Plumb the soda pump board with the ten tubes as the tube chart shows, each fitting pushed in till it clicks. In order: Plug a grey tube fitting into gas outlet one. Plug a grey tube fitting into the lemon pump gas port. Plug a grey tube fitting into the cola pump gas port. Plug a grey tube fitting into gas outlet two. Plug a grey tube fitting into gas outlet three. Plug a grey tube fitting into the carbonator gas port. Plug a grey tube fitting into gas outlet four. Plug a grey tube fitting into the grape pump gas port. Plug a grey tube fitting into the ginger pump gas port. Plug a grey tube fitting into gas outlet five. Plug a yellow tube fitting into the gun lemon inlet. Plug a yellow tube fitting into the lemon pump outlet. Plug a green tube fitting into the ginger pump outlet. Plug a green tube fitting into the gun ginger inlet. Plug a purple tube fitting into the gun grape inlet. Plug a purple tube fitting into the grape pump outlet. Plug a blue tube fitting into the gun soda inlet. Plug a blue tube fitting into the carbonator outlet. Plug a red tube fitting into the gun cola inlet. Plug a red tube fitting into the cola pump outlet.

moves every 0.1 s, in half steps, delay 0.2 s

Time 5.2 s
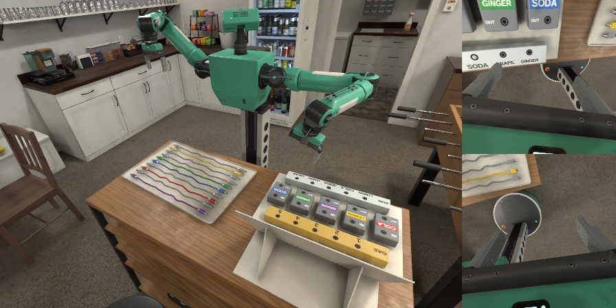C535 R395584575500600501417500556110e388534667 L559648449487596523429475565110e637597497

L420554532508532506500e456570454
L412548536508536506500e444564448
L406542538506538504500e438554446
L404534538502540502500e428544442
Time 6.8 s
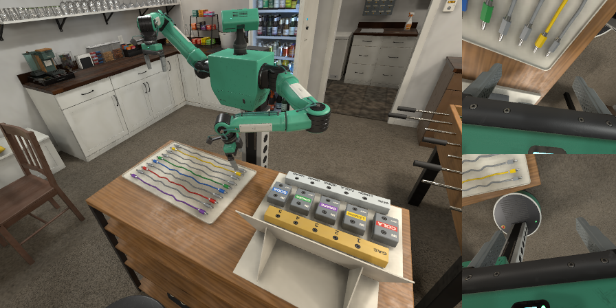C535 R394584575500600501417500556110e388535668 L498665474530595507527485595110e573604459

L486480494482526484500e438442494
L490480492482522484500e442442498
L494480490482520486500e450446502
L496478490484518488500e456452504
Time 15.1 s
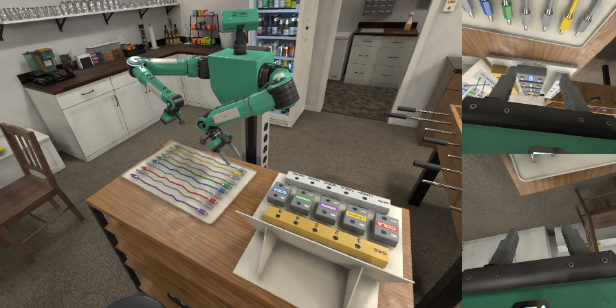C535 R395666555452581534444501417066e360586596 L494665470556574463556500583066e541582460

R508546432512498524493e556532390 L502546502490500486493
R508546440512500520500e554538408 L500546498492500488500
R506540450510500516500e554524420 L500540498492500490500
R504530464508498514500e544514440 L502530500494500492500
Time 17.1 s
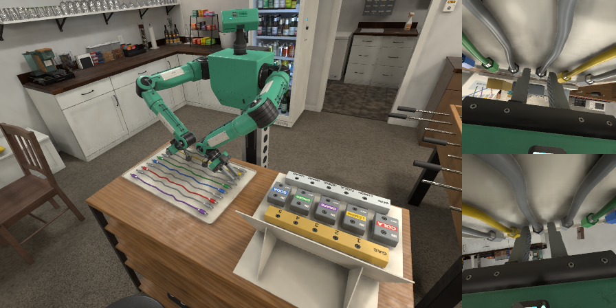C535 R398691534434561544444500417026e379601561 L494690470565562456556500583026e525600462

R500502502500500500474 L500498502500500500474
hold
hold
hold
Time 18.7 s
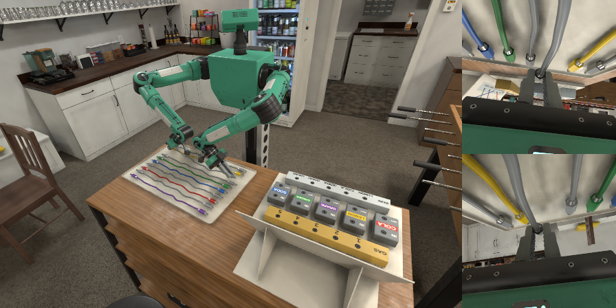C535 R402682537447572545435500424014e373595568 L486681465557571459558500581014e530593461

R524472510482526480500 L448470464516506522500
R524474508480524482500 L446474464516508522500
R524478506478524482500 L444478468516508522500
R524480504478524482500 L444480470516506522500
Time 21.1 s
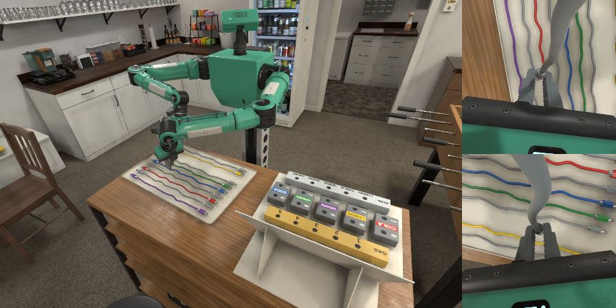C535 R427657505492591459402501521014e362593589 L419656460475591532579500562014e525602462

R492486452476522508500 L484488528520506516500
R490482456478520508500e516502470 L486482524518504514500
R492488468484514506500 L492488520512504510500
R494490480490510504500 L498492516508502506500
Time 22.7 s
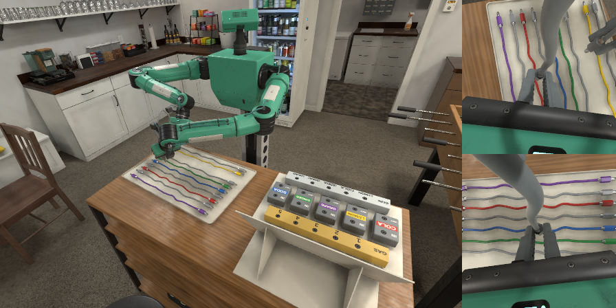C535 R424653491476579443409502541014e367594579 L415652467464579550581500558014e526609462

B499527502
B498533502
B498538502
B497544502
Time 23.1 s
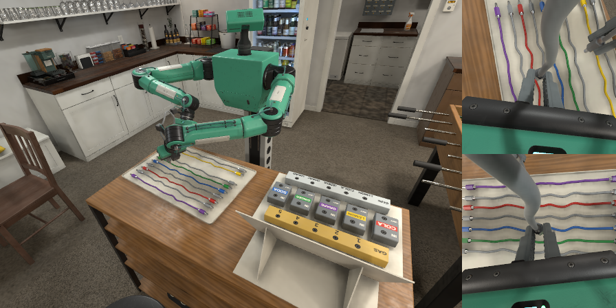C535 R433653485476579443409501541014e377594573 L424652461464579550581500558014e537609456

B497549502
B497554503
B497557503
B496561503
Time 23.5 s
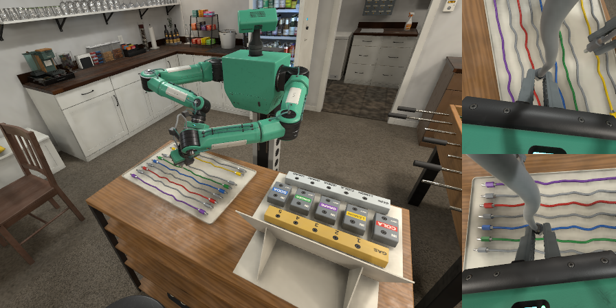C535 R450653475476579443409502541014e394594562 L441652451464579550581500559014e555609446

B496565503
B496568504
B496570504
B496572504
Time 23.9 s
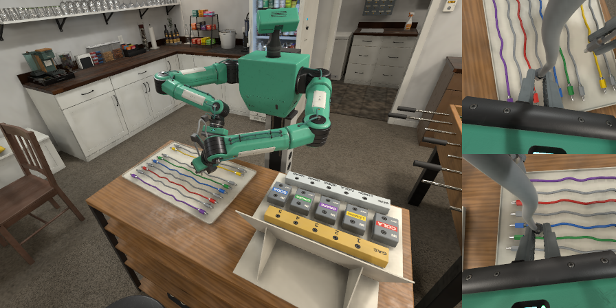C535 R474653461477579443408502540014e418594547 L466652437463579549580500560014e580609433

B495574504
R502498502 B495575504
B495575504
B496575504
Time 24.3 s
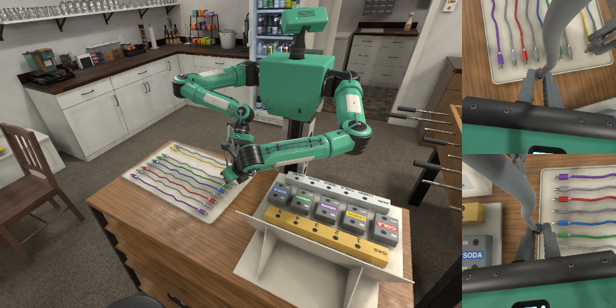C535 R503653445477579443408501539014e446594529 L494652420463579549580500561014e609609418

B496575504
B496574504
B495573504
B496570504
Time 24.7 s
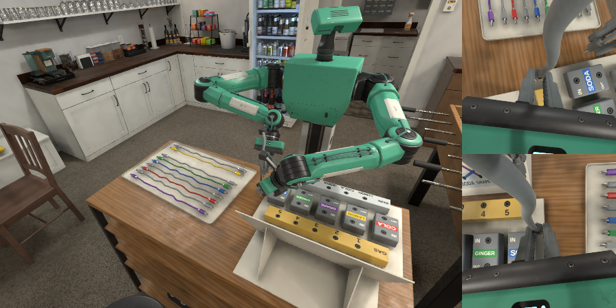C535 R532653428478579442407501537014e474594512 L524652404462579548579500562014e639609402

B496568504
B496564503
B496561503
B497558503
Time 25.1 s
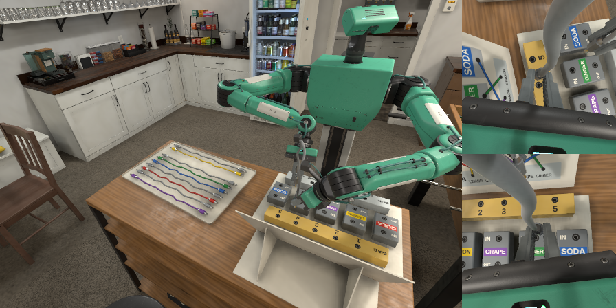C535 R560653413478579442407501536014e500594497 L552652389461579548578500562014e666609389

B497554503
B497548503
B497543502
L498498506 B498538502
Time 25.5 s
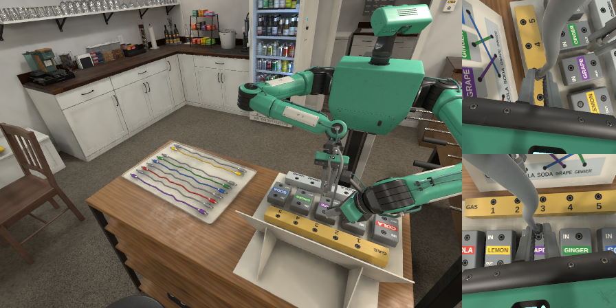C535 R583653401479579442407501536014e521594485 L575652377461579548578500563014e688609378

B498533502
B498527502
B499521501
B500515501
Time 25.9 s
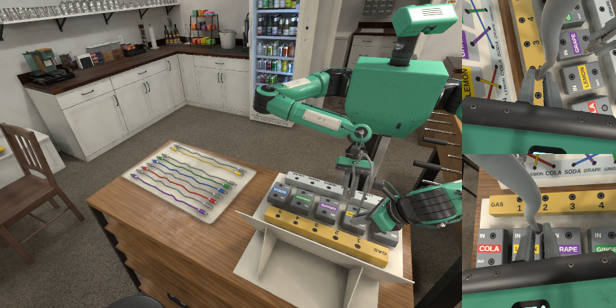C535 R597653394479579442406501535014e534594478 L590652369461579547577500564014e701609372

B500510500
hold
hold
hold
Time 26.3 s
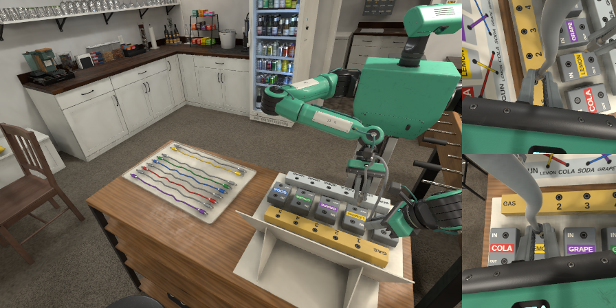C535 R602653391479579442406501535014e538594475 L595652366461579547577500564014e705609370

hold
hold
hold
hold
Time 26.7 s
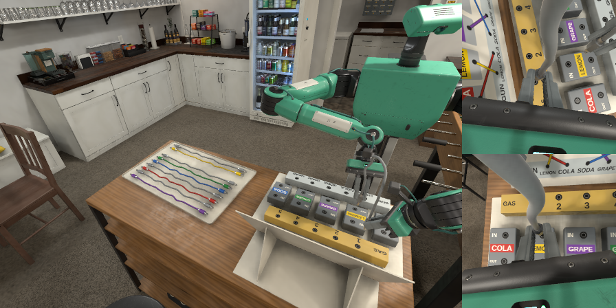C535 R602653391480579442406501535014e538594475 L594652367461579547577500564014e705609370

hold
hold
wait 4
R502522502 L502522502
R502548502500498502500 L504548502500498500500
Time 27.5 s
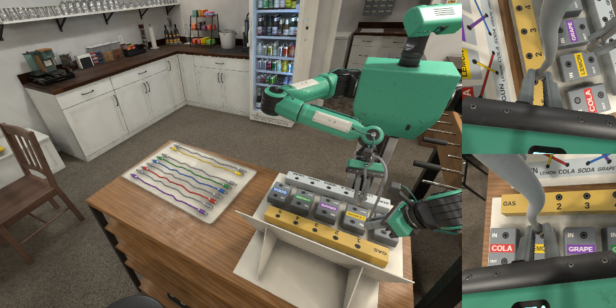C535 R602653391479579442406501535014e538594475 L595652367461579547577500564014e705609370

R502568502 L504568502
R502570500502498502500e506540492 L504568500500498500500
R500558502e506526492 L502556502
R500538504 L502538502e492518506
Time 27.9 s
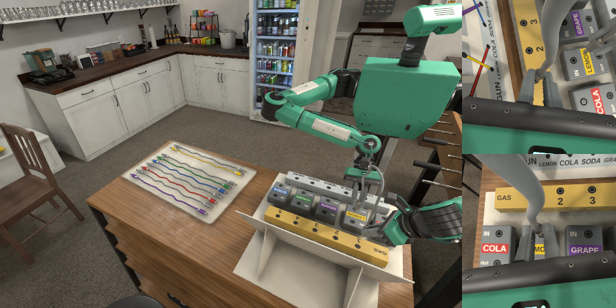C535 R602665391479579442406500534014e539602474 L595664366460579547576500564014e705616371

R502518504 L502520504
hold
R502500502
hold
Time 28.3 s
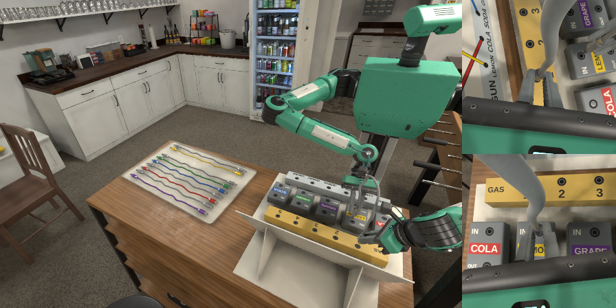C535 R602671391479579442406500534014e539604474 L595670367460579547576500565014e705618371

hold
hold
hold
L504496502
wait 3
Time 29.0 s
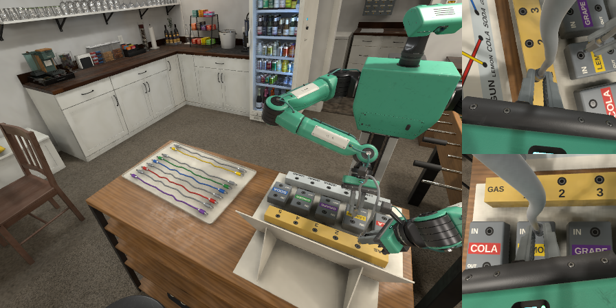C535 R602671391479579442406500534014e539604473 L595670366460579547576500565014e706618371

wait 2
R502504498 L498506504
R504510494 L496514504
R504512496 L498516504
R502514500 L502516502
R502516502 L502516502
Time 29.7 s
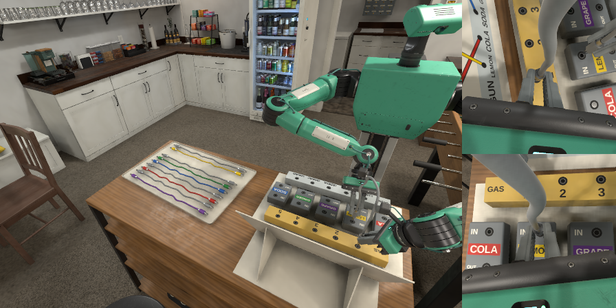C535 R602672390479579442406500534014e540605473 L594672367460579547576500564014e704620372

R502518502 L502518502498500500500
R502522502502500500500 L502522502498500498500
R500526500 L502526502498500498500
R500530500504500498500 L502530502498500498500
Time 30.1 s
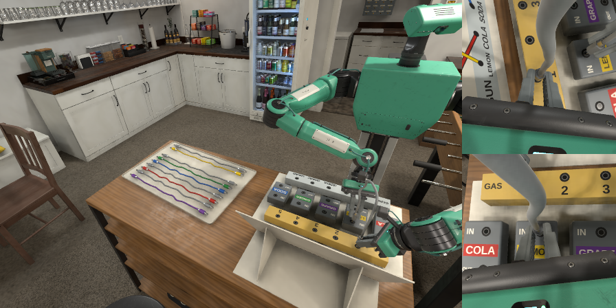C535 R603676390479579442406500534014e540607472 L595675367460579546576501565014e704621372

R500528500 L502528502498500496500
L500528502498500496500
R500522500
hold
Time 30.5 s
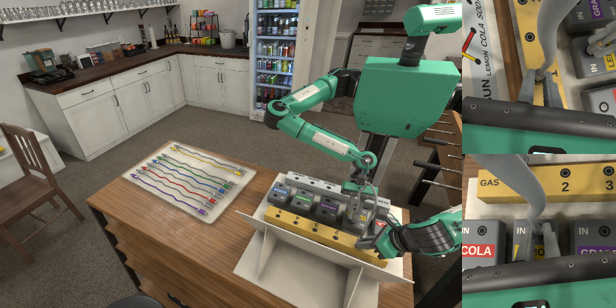C535 R603679390479579442406500534014e541610472 L594677367460579546576501565014e703623373

hold
hold
R500506500502500498500 L500506502500500498500
R500496500500500500500 L500498504500500500500e500494498
R500494500 L500494504
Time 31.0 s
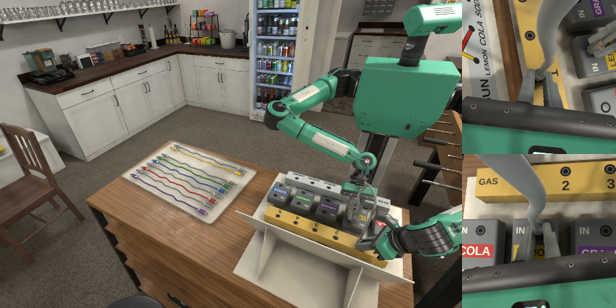C535 R603679390479579442406500534014e540610472 L594678367460579546576500565014e703623373

hold
L502494504500500502500
hold
hold
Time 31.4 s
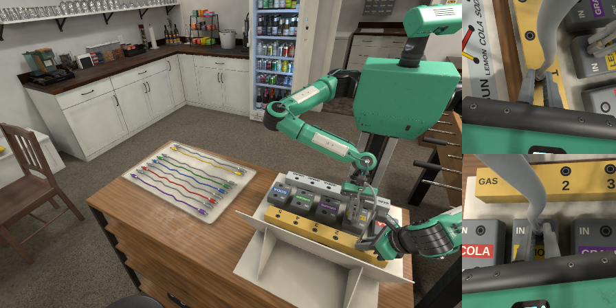C535 R603679390479579443406500534014e540610473 L594678367461579547576500565014e704622372

L500494504500500500500
R502498502500500500500 L502496504
hold
hold
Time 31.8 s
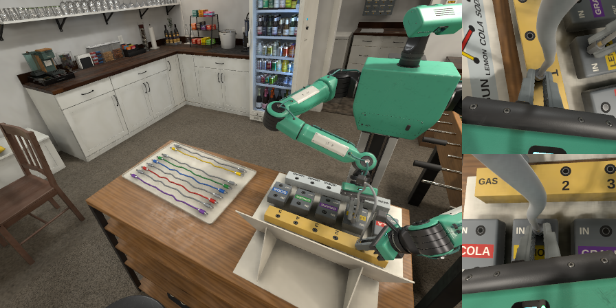C535 R603679390479579443406500534014e540609473 L594678367460579547576500565014e704622372

hold
R502498502500500500513 L502496504500500500513
hold
L502498502
hold
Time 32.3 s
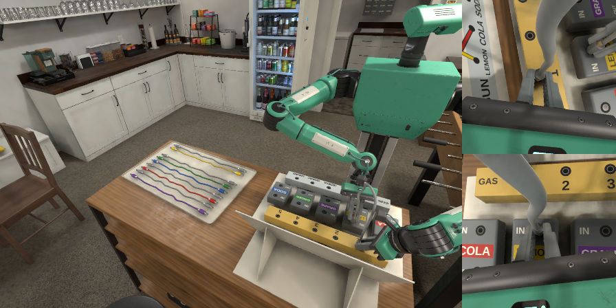C535 R603679390479579443406500534014e540609472 L594678367460579547576500565027e704622372

hold
hold
R502496504 L504496500
R506484516498500500500 L512486490
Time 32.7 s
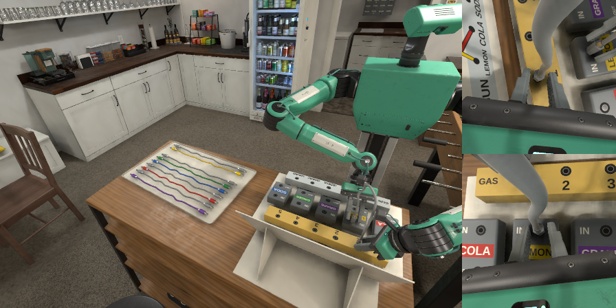C535 R603679390479580443406500534027e540609472 L595678367460579547576500565027e704622372

R510468530 L522468478
R514444538 L526444474
R516424536e490456508 L526424476
R510406526e492444506 L518404482e508456490
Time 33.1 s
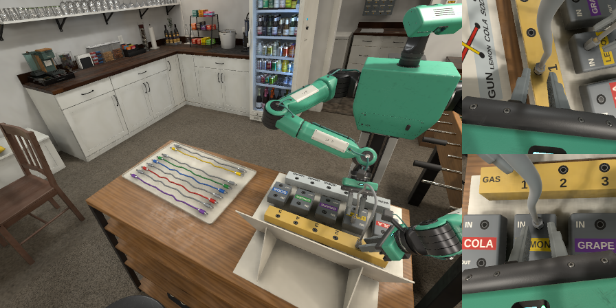C535 R604672395479579442406500534027e539607474 L598672363460579547576500565027e707619371

R506394516e494438508 L512394490e502446490
R504388508e496436508 L504388498e498444494
R504388506e498436508 L502390500502500500500e492446496
R502388506e500438510 L502388500
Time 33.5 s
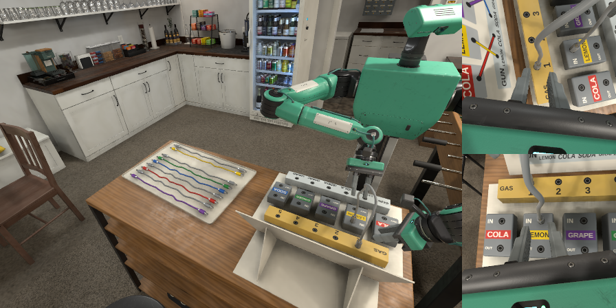C535 R606651399479579442406500534027e537594476 L600651360460579546576500565027e710608369

R502390504e500440512 L504390500
R502392504e502444512 L504392502
R502398504e506448510 L502400502
R502416504e504462508 L500418502
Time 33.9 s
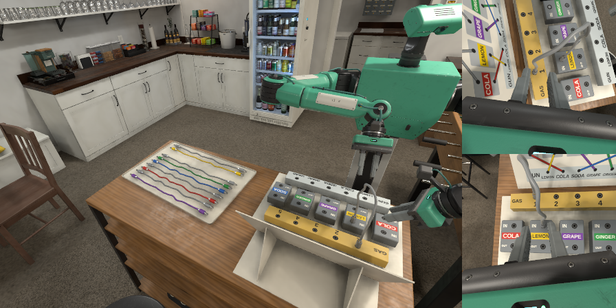C535 R606628400479579442406500534027e538581479 L601628359460579547576500565027e709597368

R502438502e504470506 L500438502
R502468502 L502466502
R502488500
hold
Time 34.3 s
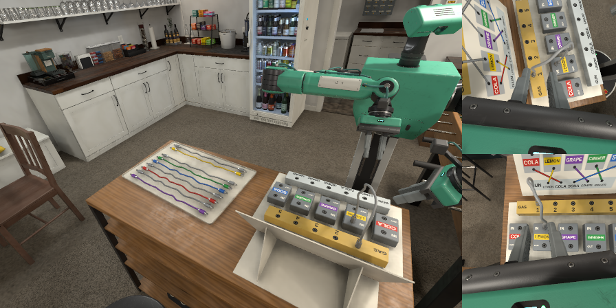C535 R606615400479579442406500534027e539573480 L601615359460579547576500565027e707590369

hold
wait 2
R500498504
R500500504
hold
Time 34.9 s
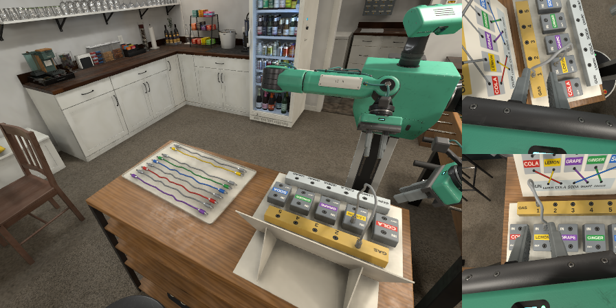C535 R606615400479579442406500534027e539573480 L601615359460579547576500565027e707590369

hold
hold
B500499500
B500495500
B501489500
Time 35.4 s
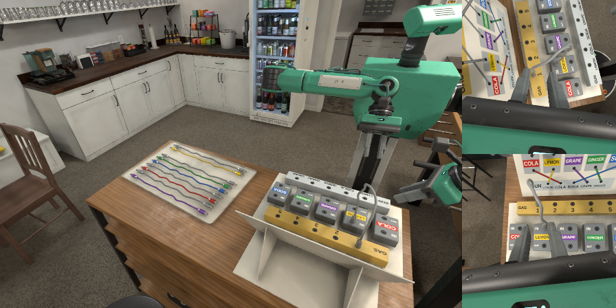C535 R606615400479579442406500534027e538573480 L601615359460579547576500565027e707590369

B501482499
B502476499
B502470499
B502465499
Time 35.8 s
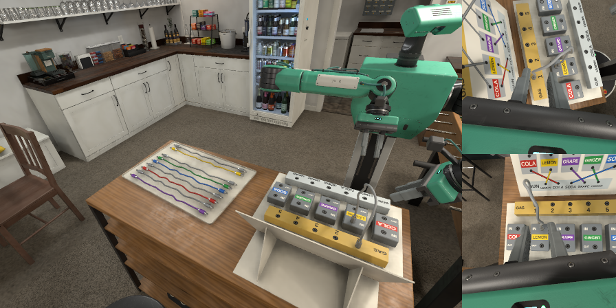C535 R602615402479579443406499534027e532573484 L596615362460579547576500565027e701590372

B502460498
B503455498
B503450498
L496498504 B503445498
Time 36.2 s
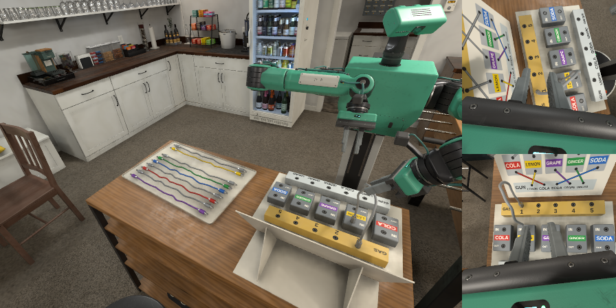C535 R587615410478579443406499535027e517573492 L582615369461579547577500564027e685590379

R498498504 B504441497
B504437497
B504434497
B504431497
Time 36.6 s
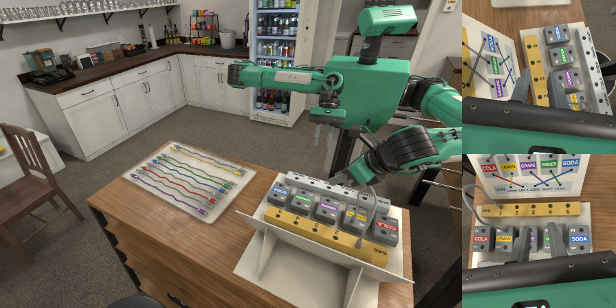C535 R565615421478579443406500535027e495573504 L559615381461579548577500564027e662590391

B504430497
B504428497
B505426497
B505424497
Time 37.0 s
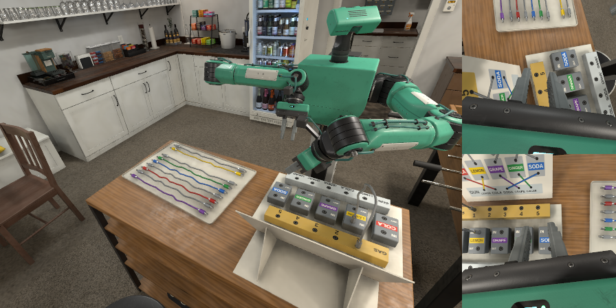C535 R538615436478579443407500536027e468573519 L531615395461579548578500563027e635590404

B505425497
B504425497
B504425497
B505426497
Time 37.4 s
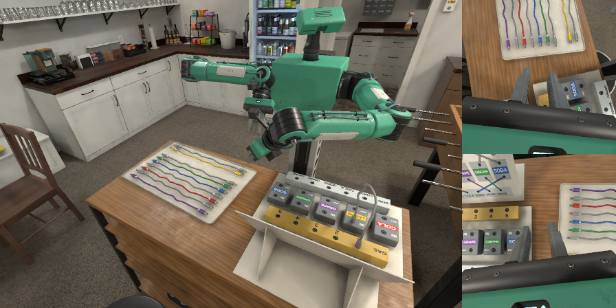C535 R508615451477579443407500537027e440573536 L502615411462579548578500562027e605590419

B505428497
B504431497
B504433497
B504436497
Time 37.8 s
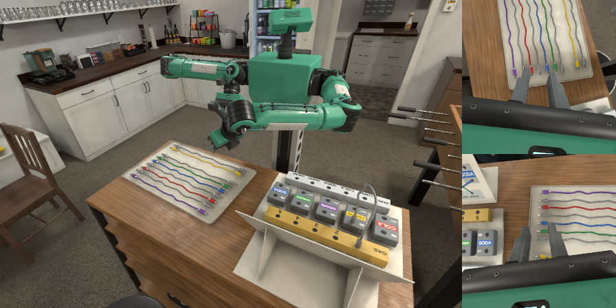C535 R480615467477579443407500538027e412573552 L473615427462579549579500562027e577590434

B504439498
B503443498
L504498500500500502500 B503447498
B503452498
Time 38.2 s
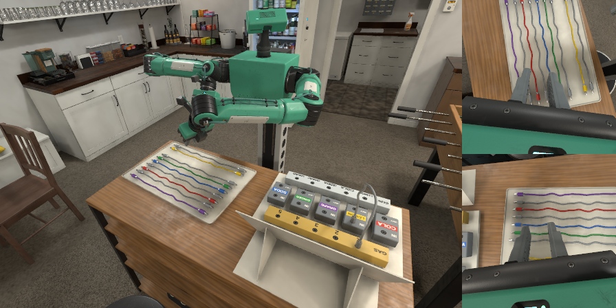C535 R455615481476579443408500538027e389573566 L448615440463579549579500561027e553590446

B503457498
B502463498
B502468499
B502474499
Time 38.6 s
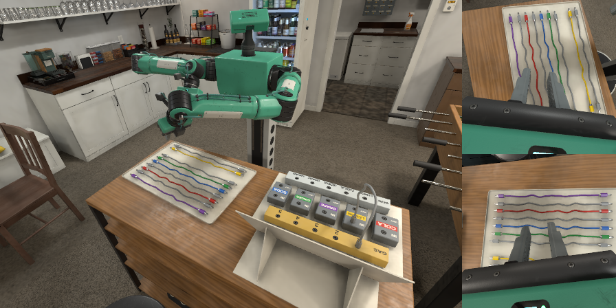C535 R437615491476579443408500539027e373573576 L430615451463579549580500561027e536590455

B501480499
B501486499
B501491500
L506498502
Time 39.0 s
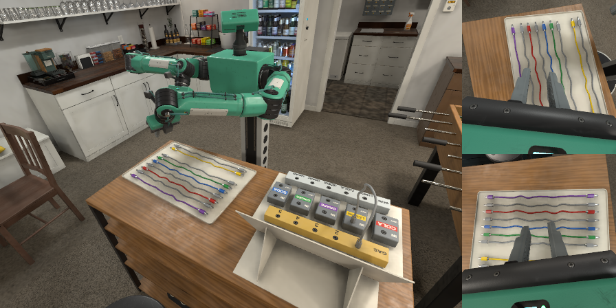C535 R428615497476579444408500539027e365573581 L420615456463579549580500560027e527590460

hold
hold
hold
hold
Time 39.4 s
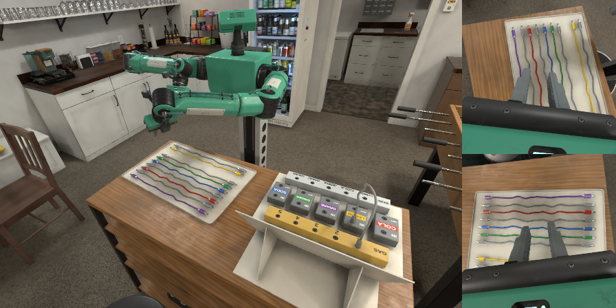C535 R427615497476579444408500539027e364573581 L420615457463579549580500560027e527590460

hold
R498508508506494498500 L504508496494498496500
R496518516514486494500 L510518486488496490500
R492528522522480492500 L516524478482496486500
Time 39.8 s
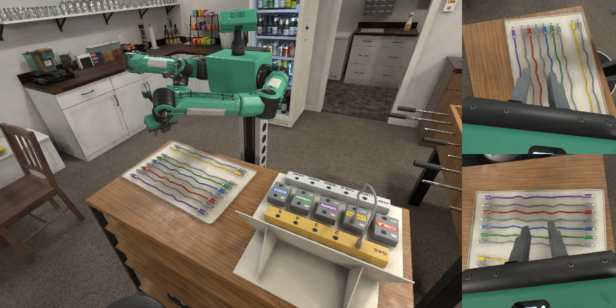C535 R427615497476579444408500539027e364574582 L420615456463579549580500561027e527590460

R488532526526476492500 L518530474480496484500
R486536526528476492500 L520534472478494482500
R486536526528476494500 L524536474478492480500
R484536524528474496500 L526534474478494480500
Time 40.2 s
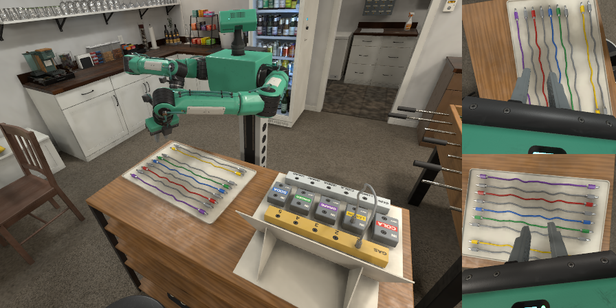C535 R425621501488589455403500524027e360579587 L423621451470588537578500563027e527588460

R480536524528474496500 L528534474478494480500
R478536524528476498500 L528534476478494480500e492484504
R476538522530476500503 L530534478478494480503
R474538520530474502500 L534536480478494480500
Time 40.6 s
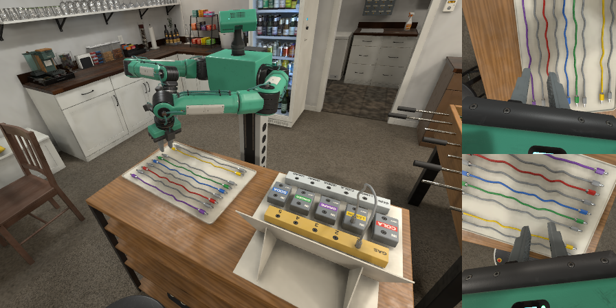C535 R421629506498596473400500506027e358583589 L427629445482596521574500567027e527585461

R474538518530474502500 L536536480478494480500
R472538516528476504500 L538536480480494480500
R470538516528476504500e508508480 L538536484480494478503
R468536514528474506500 L538536486480494478500
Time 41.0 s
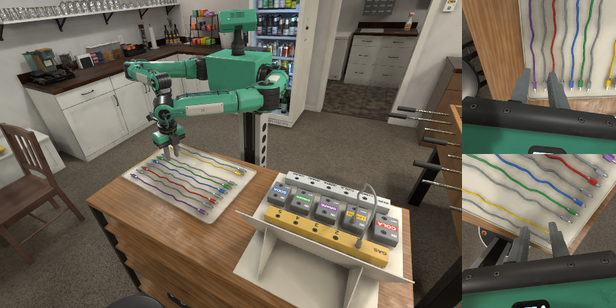C535 R415637510501600491401500489030e358586588 L433636441493600506572500570027e528584461

R466536512528474508500 L540536490480494478500
R466538508528476510500 L542538490480494478500e490500502
R464540506528476512500 L542538492480494478500e492496504
R462540504526474512500 L542538494482494478500
